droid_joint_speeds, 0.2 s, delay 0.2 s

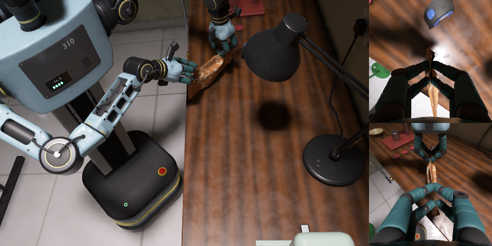R joints 63 -10 -86 96 51 -50 107, 269 314 140, 1 79 -62, 100 -1 1, 0, tips 19 1 130, 19 10 132, -19 18 129, -19 3 128. L joints 2 147 -45 130 127 -35 172, 271 476 112, 0 7 -100, 100 -6 0, 0, tips 18 9 129, 19 -7 128, -19 -7 129, -19 7 128. Torso joints 641. Camera 846 -116 854, -49 31 -81, 68 72 -14

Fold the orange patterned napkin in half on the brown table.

[0.00, 0.00, 0.00, 0.00, 0.00, 0.00, 0.00, 1.00, 0.000, 0.000, 0.000, 0.000, 0.000, 0.000, 0.000, 0.000, 0.000, 0.000, 0.000, 0.000, 0.00, 0.00, 0.00, 0.00, 0.00, 0.00, 0.00, 1.00, 0.000, 0.000, 0.000, 0.000, 0.000, 0.000, 0.000, 0.000, 0.000, 0.000, 0.000, 0.000, 0.000]
